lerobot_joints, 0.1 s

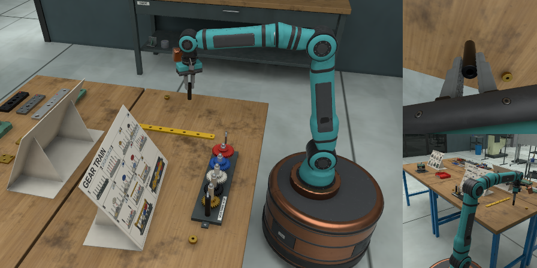R joints -1 7 90 0 82 61, 728 9 978, 1 0 -100, 86 50 1, 18. Base. Camera 450 1477 1818, 12 -79 -60, -99 -15 0
{"j1.pos": -0.8, "j2.pos": 6.5, "j3.pos": 90.4, "j4.pos": -0.1, "j5.pos": 82.4, "j6.pos": 60.5, "grip.pos": 17, "forward.pos": 0.0, "left.pos": 0.0, "turn_left.pos": 0.0}

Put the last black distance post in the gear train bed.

{"j1.pos": -6.6, "j2.pos": 3.2, "j3.pos": 91.4, "j4.pos": 0.1, "j5.pos": 85.1, "j6.pos": 71.8, "grip.pos": 8, "forward.pos": 0.1, "left.pos": 0.0, "turn_left.pos": 0.0}
